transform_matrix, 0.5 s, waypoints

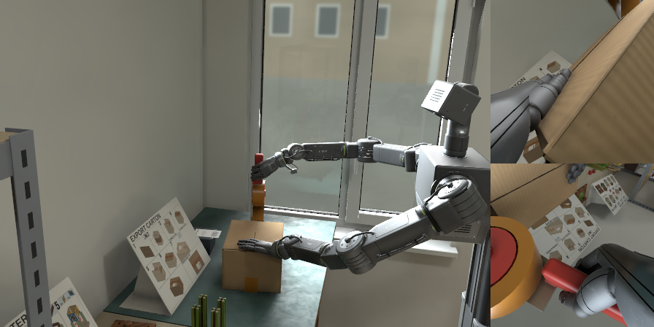R 719 -382 1152, 85 -34 -40, 26 94 -24, 0, tips 14 30 103, 18 45 103, 4 32 92, -8 25 87, -17 30 81. L 650 -110 915, 42 -22 -88, -79 39 -47, 25, tips 48 -87 62, 22 -120 80, 4 -129 85, -15 -122 82, -33 -103 71. Base. Camera 417 1455 1714, 17 -95 -26, -98 -18 2
right matrix: -0.456 0.257 0.852 0.719 -0.101 0.936 -0.336 -0.382 -0.884 -0.239 -0.401 1.152; gripper: 0.000; thumb: 0.014 0.030 0.103; index: 0.018 0.045 0.103; middle: 0.004 0.032 0.092; ring: -0.008 0.025 0.087; little: -0.017 0.030 0.081
left matrix: -0.448 -0.790 0.419 0.650 -0.894 0.392 -0.216 -0.110 0.006 -0.471 -0.882 0.915; gripper: 0.025; thumb: 0.048 -0.087 0.062; index: 0.022 -0.120 0.080; middle: 0.004 -0.129 0.085; ring: -0.015 -0.122 0.082; little: -0.033 -0.103 0.071
base: 0.000 0.000 0.000

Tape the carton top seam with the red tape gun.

right matrix: -0.439 0.269 0.857 0.713 -0.271 0.870 -0.412 -0.320 -0.857 -0.413 -0.309 1.166; gripper: 0.001; thumb: 0.015 0.055 0.092; index: 0.017 0.037 0.100; middle: 0.002 0.025 0.085; ring: -0.007 0.021 0.084; little: -0.015 0.026 0.078
left matrix: -0.445 -0.791 0.419 0.650 -0.895 0.396 -0.204 -0.108 -0.004 -0.466 -0.885 0.910; gripper: 0.024; thumb: 0.048 -0.086 0.063; index: 0.022 -0.117 0.084; middle: 0.003 -0.128 0.085; ring: -0.014 -0.121 0.083; little: -0.033 -0.102 0.072
